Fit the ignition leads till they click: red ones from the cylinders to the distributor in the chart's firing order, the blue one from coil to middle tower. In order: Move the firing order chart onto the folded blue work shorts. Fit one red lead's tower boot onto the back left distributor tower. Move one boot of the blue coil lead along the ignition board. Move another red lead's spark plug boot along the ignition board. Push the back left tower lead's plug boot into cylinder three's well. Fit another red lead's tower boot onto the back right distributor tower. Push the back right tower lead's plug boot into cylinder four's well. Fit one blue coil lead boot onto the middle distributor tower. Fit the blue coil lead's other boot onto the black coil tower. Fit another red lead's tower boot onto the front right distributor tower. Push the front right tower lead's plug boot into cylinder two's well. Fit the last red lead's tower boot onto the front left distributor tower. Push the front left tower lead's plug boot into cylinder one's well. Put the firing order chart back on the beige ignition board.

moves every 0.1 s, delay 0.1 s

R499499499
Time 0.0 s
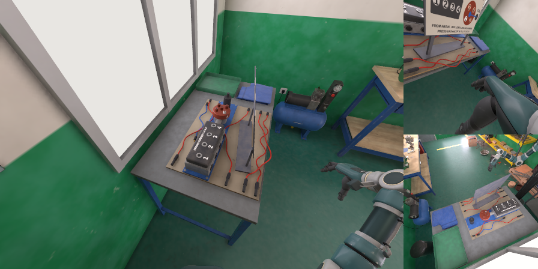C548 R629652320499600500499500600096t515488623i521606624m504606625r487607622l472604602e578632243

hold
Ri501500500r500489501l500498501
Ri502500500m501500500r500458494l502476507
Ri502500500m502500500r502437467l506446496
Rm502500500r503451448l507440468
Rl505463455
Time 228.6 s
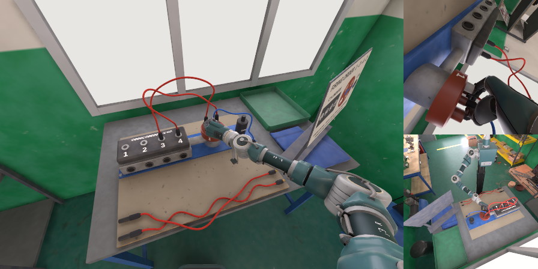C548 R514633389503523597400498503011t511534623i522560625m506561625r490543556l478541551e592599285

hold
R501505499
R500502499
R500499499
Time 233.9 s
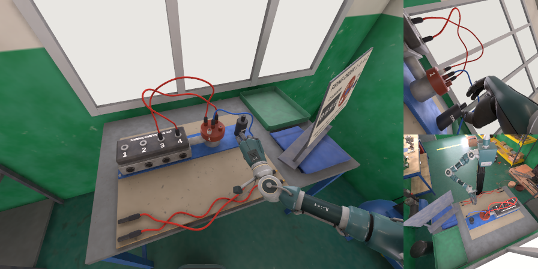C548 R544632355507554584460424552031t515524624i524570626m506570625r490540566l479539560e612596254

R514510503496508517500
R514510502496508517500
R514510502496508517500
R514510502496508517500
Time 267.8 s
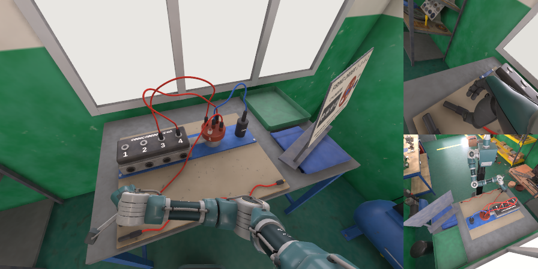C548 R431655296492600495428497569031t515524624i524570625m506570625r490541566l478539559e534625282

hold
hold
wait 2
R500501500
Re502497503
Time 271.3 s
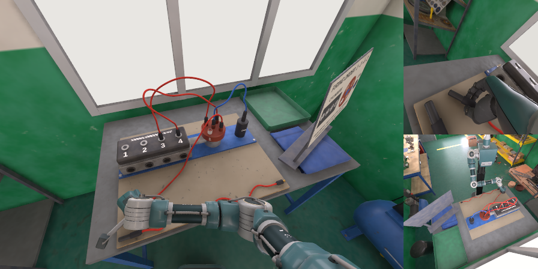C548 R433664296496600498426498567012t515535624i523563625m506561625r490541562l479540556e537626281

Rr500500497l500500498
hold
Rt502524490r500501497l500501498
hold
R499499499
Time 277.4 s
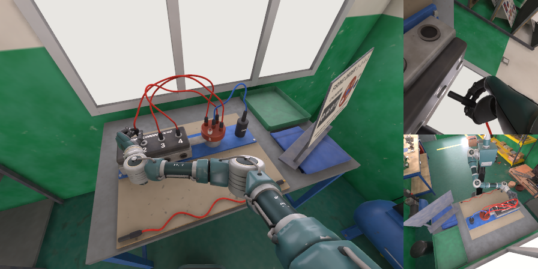C548 R433622362516519597401502516011t514534624i524561624m505560625r490543556l478541551e530603302

hold
hold
R502501496
R504502493
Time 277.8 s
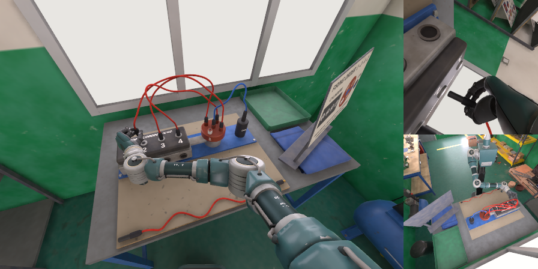C548 R433622362516519597401502516011t514534624i524561624m505560624r490543556l478541551e531603302

R504503494
R502504497
R501505499
R500506500
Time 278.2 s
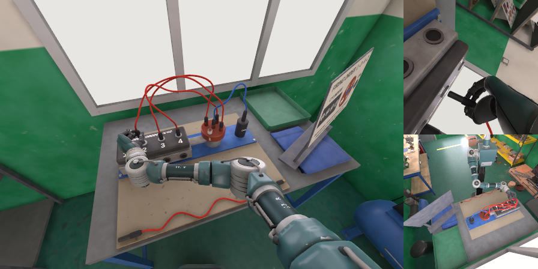C548 R434624361515519597401502515011t514534624i524561624m505560624r490543556l478541551e532604301

R500505500499500501500
R500504500
R501503501497500502500t503523491m500487494
R502502501495500503500
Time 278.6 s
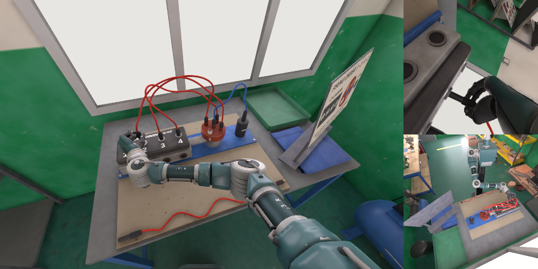C548 R434626361515521597401500515011t514534624i524561624m505560624r490543556l478541551e532605301

R502501501496500503500
R501500500497500502500
hold
hold
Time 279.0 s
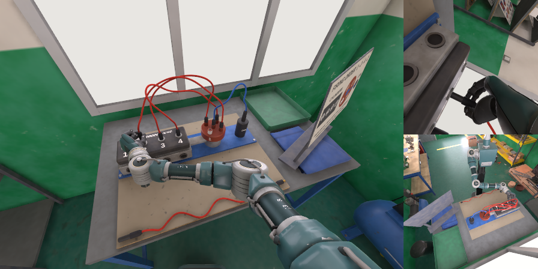C548 R435627362515526595401498516011t514534624i524561624m505560624r490543556l478541551e533605301

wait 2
R500504499t503520493i498490496m500489495
R500508499t502514496i498493498m501491497
R499509499t502510497i499495498m501493497
R499508499t502508498i499496499m500495498
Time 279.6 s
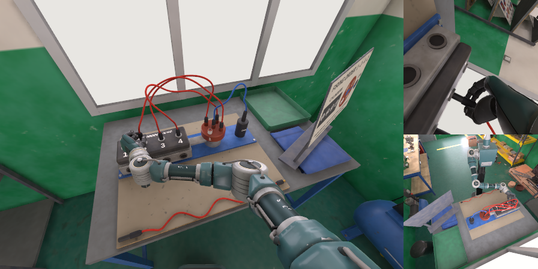C548 R435629362515526595401498516012t514534624i523561624m506560625r490543556l478541551e533606300

R500507499t502507498i500498499m500496498
Rt502506499i500499500m500497499l500500501
Rt502505499i500499500m500498499r500500502
Ri500500501m500498500r500499503l501499502
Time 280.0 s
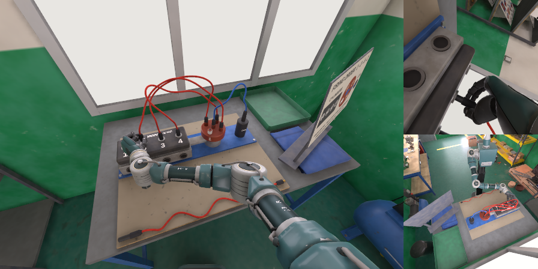C548 R434630362514526595401498516014t514532624i523562624m507560625r490543556l478541551e532607300

R500502499t502507498i500499500m500497499r500499503l501499503
R500505499t503517495i499494498m499493497
R501509499t504526490i498488496m499487494l500500501
R501512499t506530487i498486495m499485493r500501498l500501499
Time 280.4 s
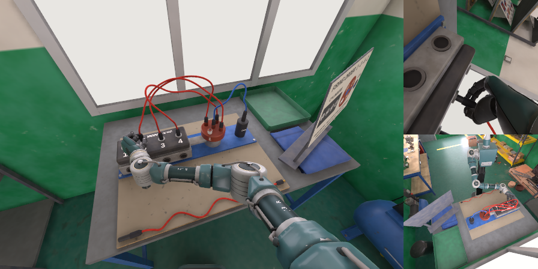C548 R434631362514526595401498516013t514533624i523562625m506561625r490542559l479540554e532607300

R501514499l500501498
R501517499m499485493r500501497
R501519499t508528488l500500498e499503497
R501518499
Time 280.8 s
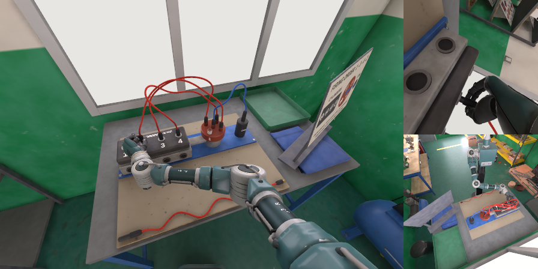C548 R434634363514526596401497515011t512535624i523561625m506560625r490543557l478541552e532609299

R501517499
hold
Rt507529487i499488495
hold
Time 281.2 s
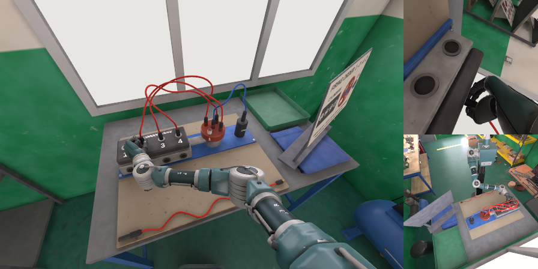C548 R434637363514525596401497515010t510535623i523561625m506560625r490543556l478541551e531609299

hold
hold
R501507498
R501503498
R500499498
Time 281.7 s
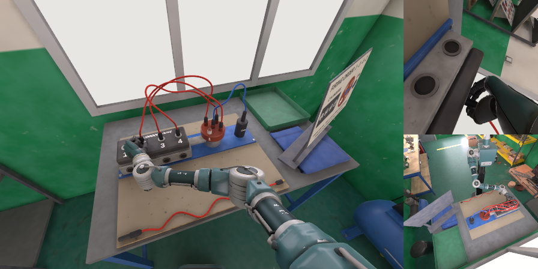C548 R434636363514526596401497516010t510536623i523562624m506560625r490543556l478541551e531609298

R500497498
R499499498
R499501498
hold
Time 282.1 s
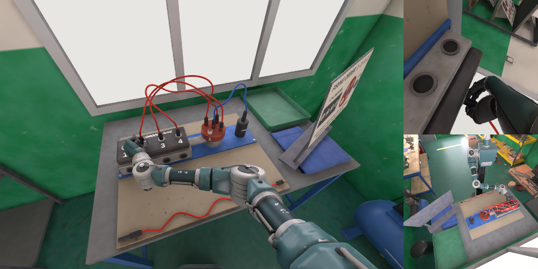C548 R435636362515526595401498516010t512536623i524562624m506560625r490543556l478541551e532609298

hold
Rt503515495i499493498m500493497
R499501497t501500500i500499500m500499500
Rt500499500i500501500m500501500
Rt500499500i500502500m500501500
Rt500499500i500502500m500502500
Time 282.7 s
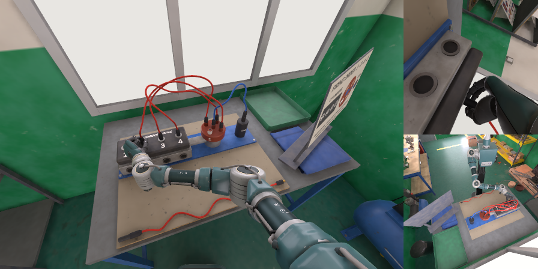C548 R435636362515526595401498516014t511534624i524563625m506562626r490543556l478541551e532609298

Rt501499500i500503500m500502500
Rt502491500i500509500m500508499r500499502l500500502
Rt504489500i500511501m500506500r500498506l500499503
Rt503493500i500508500r500499505l501498506
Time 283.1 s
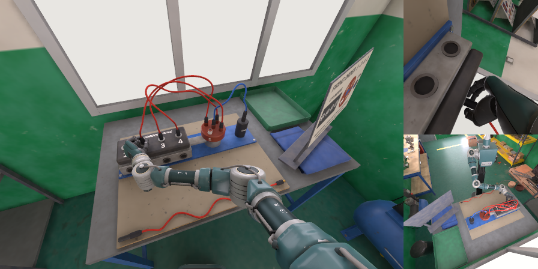C548 R434636362514527595401498516026t512528624i524570625m506568625r490542557l478541552e532609298

Ri500501500
Ri500496500r500500502l500500503
R500499499i500495501r500500502l500500502
R500497496i500497500r500500502
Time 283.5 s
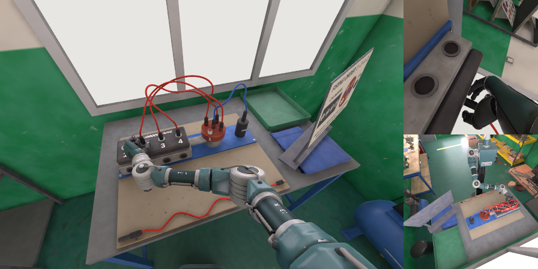C548 R435636362515527595401498516033t515523624i524572625m506570626r490541562l478539557e532609298

R499493491r500500502
R498490487l501500501
R497487484r500499501l501500501
R497483481r500499501
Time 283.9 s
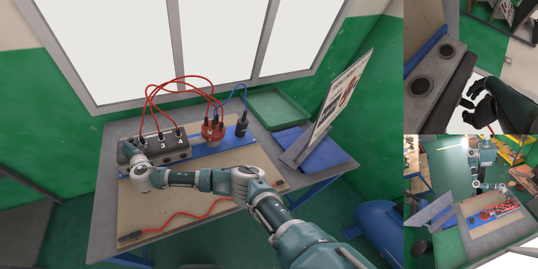C548 R434633358515526595401498516032t515523624i524570625m506570626r490541565l479539559e532609298

R497478477r500499501e500496504
R498475471e500496504
R501475465e501499501
R506478459e503504497
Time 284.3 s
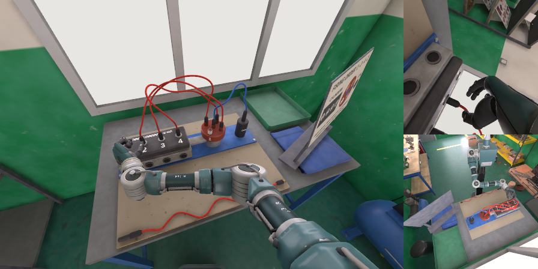C548 R433623346514527595401498515032t515523624i524570625m506570626r490540566l479539559e533608299

R512482453e506507495
R522489457499502501500e512510493
R536496469496506504500e523512491
R546503486493508506500e533513490
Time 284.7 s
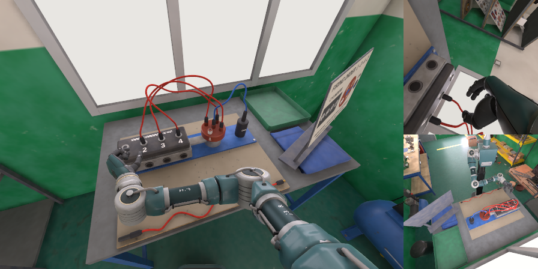C548 R440618331515528595401497517032t515523624i524570625m506570626r490540566l479539559e536611297

R551508500492509507500e541510490
R553512509492510507500e544507489
R553513511492510507500e545503487
R552513511491510507500e545501486
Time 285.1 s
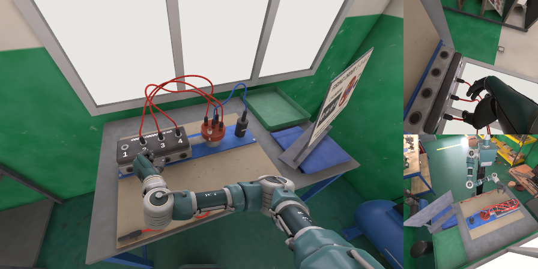C548 R465622331524543587406489532032t515523624i524570625m506570626r490540566l479539559e556615291

R551511511491510507500e544498485
R551512511492510507500e544496483
R551512512492510507500e544493482
R551512510492509507500e544491481
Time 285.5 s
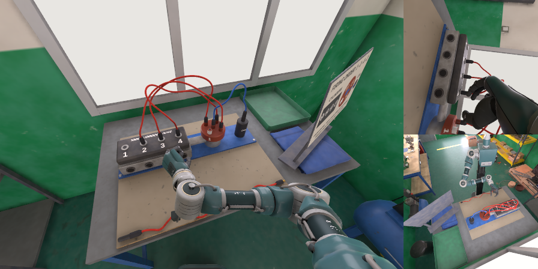C548 R484628335530554578412485544032t515523624i524570625m506570626r490540566l479539559e570614286

R552511509492509507500e542488479
R552511506491510507500e542485478
R553510504491510507500e541481476
R553508501492509507500e541478474
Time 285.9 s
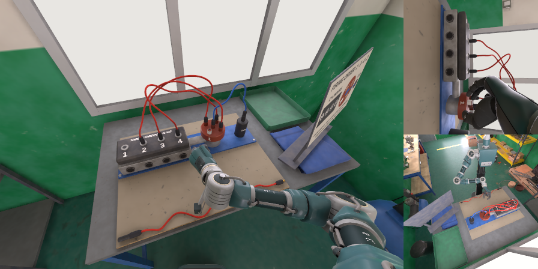C548 R506633338533567566421482558032t515523624i524570625m506570626r490540566l479539559e588609278

R554508498492509507500e540475471
R553507496491509507500e538471471
R553506493491509507500
R553505492491510507500
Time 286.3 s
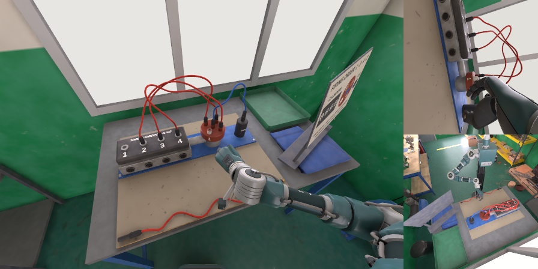C548 R529637337534578553431482570032t515523624i524570625m506570626r490540566l479539559e605599266

R553505490492510507500
R553506490492509506500
R554506490491509506500
R554506491491509507500
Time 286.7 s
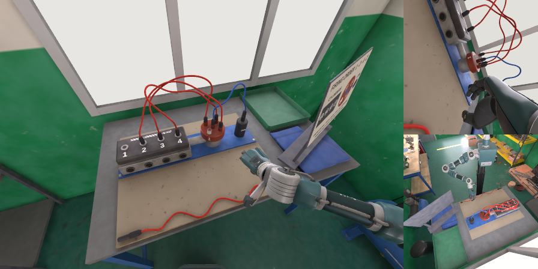C548 R552640333531587538443485581032t515523624i524570625m506570626r490540566l479539559e617584252

R554505491491509507500
R552508491491510507500
R548513492491510507500
R537521494492509507500
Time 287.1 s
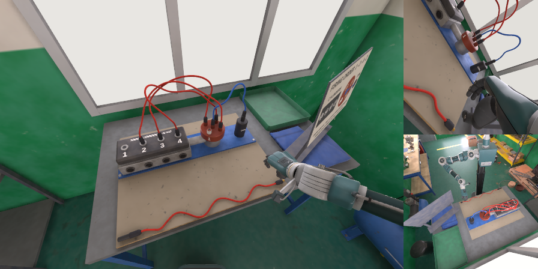C548 R574643329526594522457491590032t515523624i524570625m506570626r490540566l479539559e623567241

R524528497493508507500
R512530499494507506500
R504526499495506504500
R500517499497503502500
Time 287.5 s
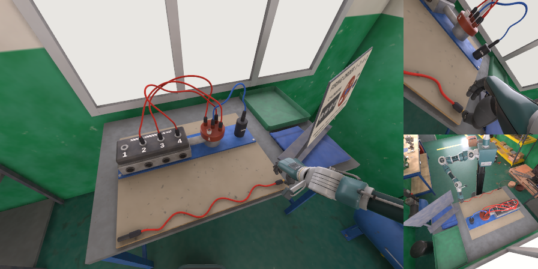C548 R583655327518598510468496595032t515523624i524570625m506570626r490540566l479539559e623566240

R499508499
hold
hold
hold
hold
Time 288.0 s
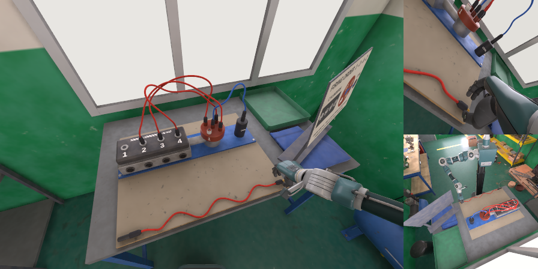C548 R583658327517598508469498595032t515523624i524570625m506570626r490540566l479539559e623569241

hold
R498498499
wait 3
R500505500500500499500
R501511500500499499500
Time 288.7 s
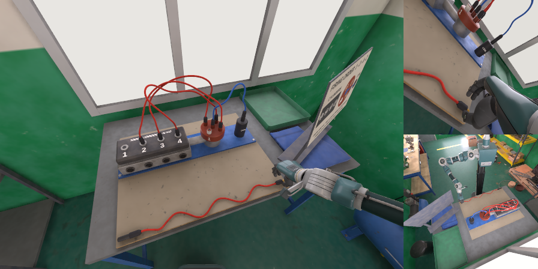C548 R583658327517598508469498595032t515523624i524570625m506570626r490540566l479539559e623569241

R500513500
R500511500
R499510500
R499509499
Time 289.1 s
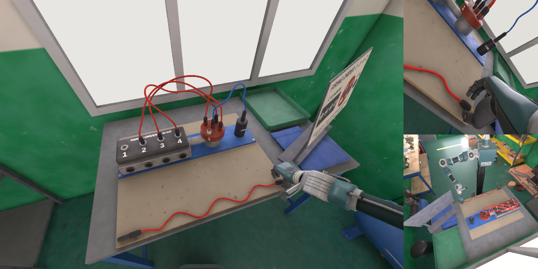C548 R584663327518598508468498595032t515523624i524570625m506570626r490540566l479539559e622572242

R499506499
hold
hold
hold
Rt500504501i500496501m500494500
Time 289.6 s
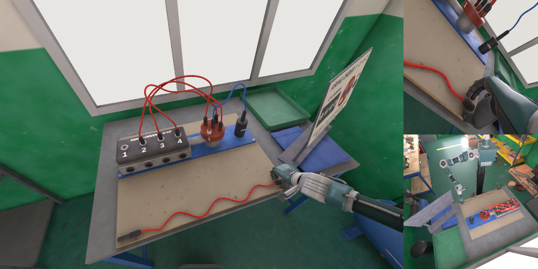C548 R584665328518598508468498595032t515523624i524570625m506570626r490540566l479539559e622574243

hold
R500501499t500504500i500495500m500494500
R500502499t500506500i500492500m500494500
R500503498t500506500m500494500
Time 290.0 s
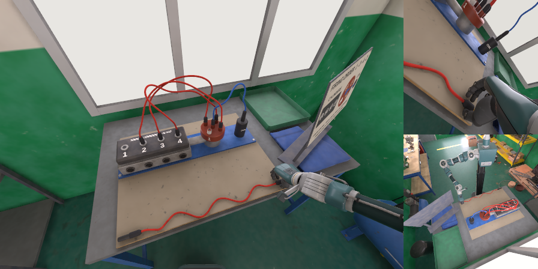C548 R584665328518598508468498595023t515527625i524568626m506563626r490540566l479539559e622574242

Rt500505500i499491499m500494500
Rt500500499i499489498m500499499
R500503497
R500502497i500491499
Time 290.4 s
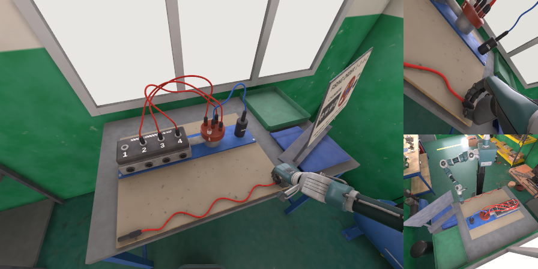C548 R584665328518598509468497595017t515529625i524561626m506560626r490540566l479539559e622574243

R500500497t501507499i499495499m500496499
R500499496t502518495i498491496m499492497r500501498l500500498
R499497497t503527491i497487494m499488495r500500497
R498488499i498488495r500500497l501500497
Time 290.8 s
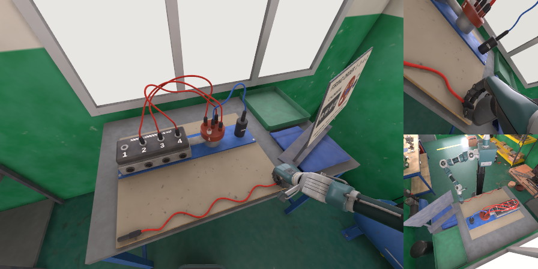C548 R584665327518598508468498595013t515530624i524559626m506559625r490540564l479539558e622573242

R497480501t502520493i498490496m500491496r500500497
R496478504503502503500r500500497l501501498
R494481506505505506500r500500497l500500498
R492483508507508509500r500500497l500500498
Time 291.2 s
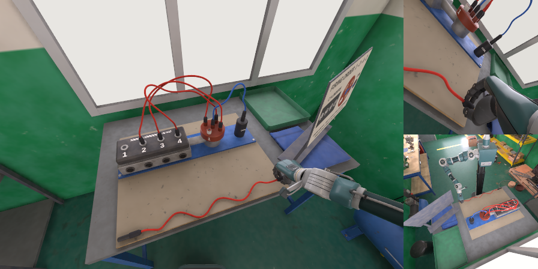C548 R583658329516598510470495595013t515531624i524559625m507559625r490540561l479540555e623570241

R490483511510510510500
R488484512511511511500t502520494r500501497l500501498
R488484512511511512500
R488484513511511512500
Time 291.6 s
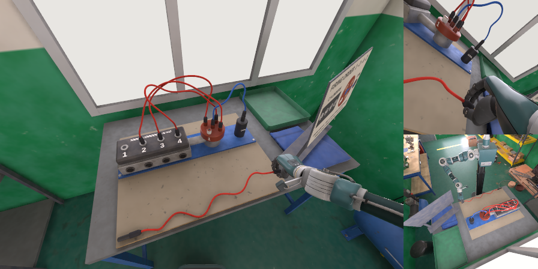C548 R579651334503597522487478597013t515530624i524559625m507559625r490541558l479540553e623570240

R488484513511511512500r499501499l500501499e499505502
R487484512510511512500
R487484512511511512500
R486486511511512512500i498491497r500502499l500501499
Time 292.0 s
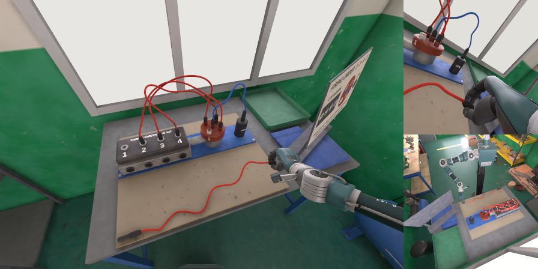C548 R574644341492592537507463593013t515530624i524558625m507559625r490542557l478541552e622572241

R486486511511512511500
R484486511511511511500
R484487510511511512500
R483488509511511512500
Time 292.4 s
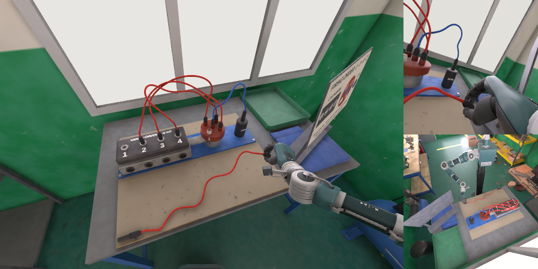C548 R568638346485583553529452583013t515530624i523559625m507559625r490543556l478542551e620580242

R482489509510511512500
R481488509511511511500
R480489508511511511500
R479490507511511512500t503522493
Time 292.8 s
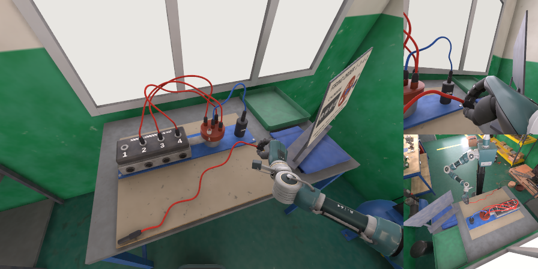C548 R560633351482571568550447569013t514530624i523558625m507559625r490543556l478542551e616592244

R479490507511511512500t503520493i499491497e478533509
R479491507511511511500
R478491507511511511500t503521493
R477491506510511512500t503520493
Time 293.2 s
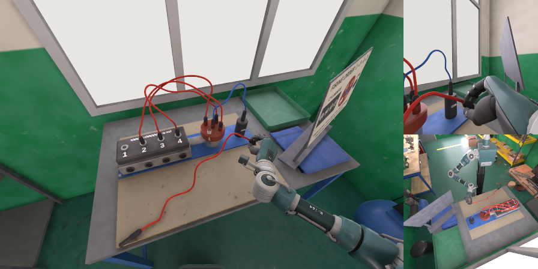C548 R552629355483556581568448551013t514530624i524558625m507559625r490543556l478542551e606607248

R477491506511511512500
R478491507511511511500
R477492508511511511500e461526514
R477492508511512512500t504523492i498490496m499489495e460522516
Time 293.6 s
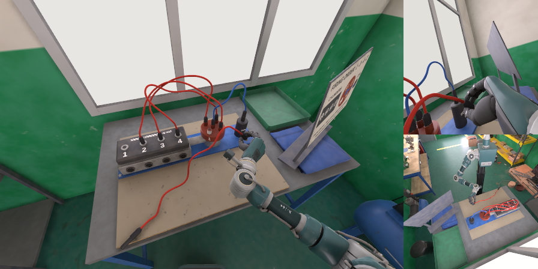C548 R543625358489541591583454531013t514531624i524558625m507559625r490543556l478542551e591621252

R477493508511511512500t504521493i498491497m499490496
R477494508510511512500t504520494i498492497
R476495509509510512500t505521493i498491497
R470493514506507512500t505520493i499492497
